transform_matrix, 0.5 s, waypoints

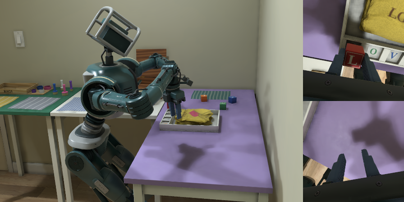R 364 -132 936, 8 9 -99, 70 -71 -1, 35. L 282 252 863, 0 1 -100, -1 -100 -1, 35. Base. Camera 582 -1645 1497, -20 93 -31, 98 20 -5
right matrix: 0.709 0.700 0.084 0.364 0.693 -0.714 0.094 -0.132 0.126 -0.008 -0.992 0.936; gripper: 0.035
left matrix: 1.000 -0.015 -0.001 0.282 -0.015 -1.000 0.009 0.252 -0.001 -0.009 -1.000 0.863; gripper: 0.035
base: 0.000 0.000 0.000

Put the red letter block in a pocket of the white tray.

right matrix: 0.702 0.707 0.086 0.365 0.701 -0.707 0.096 -0.132 0.129 -0.007 -0.992 0.936
left matrix: 1.000 -0.015 0.000 0.282 -0.015 -1.000 0.009 0.252 0.000 -0.009 -1.000 0.853; gripper: 0.001
base: 0.000 0.000 0.001
